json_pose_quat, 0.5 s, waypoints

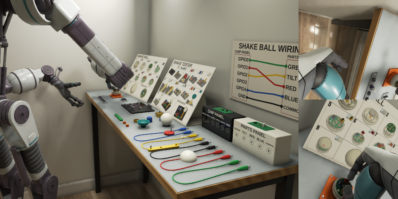R 704 -225 52, 5 -6 -100, 57 -82 8, 6, tips 25 38 136, 26 75 137, 9 54 93. L 582 -17 32, -6 -99 -10, -24 -9 97, 119, tips 22 14 152, 30 -130 154, 6 -130 154. Base. Camera -1018 -939 424, 94 27 -23, 27 -96 0
{"right": {"position": [0.704, -0.225, 0.052], "rotation": [0.036, 0.954, 0.298, 0.014], "gripper": 0.006, "thumb": [0.025, 0.038, 0.136], "index": [0.026, 0.075, 0.137], "middle": [0.009, 0.054, 0.093]}, "left": {"position": [0.582, -0.017, 0.032], "rotation": [0.667, 0.734, -0.111, 0.059], "gripper": 0.119, "thumb": [0.022, 0.014, 0.152], "index": [0.030, -0.130, 0.154], "middle": [0.006, -0.130, 0.154]}, "base": [0.000, 0.000, 0.000]}

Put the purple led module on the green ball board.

{"right": {"position": [0.704, -0.224, 0.065], "rotation": [0.049, 0.953, 0.298, 0.017], "thumb": [0.025, 0.039, 0.134], "index": [0.026, 0.077, 0.136]}, "left": {"position": [0.582, -0.017, 0.033], "rotation": [0.667, 0.734, -0.112, 0.060]}}
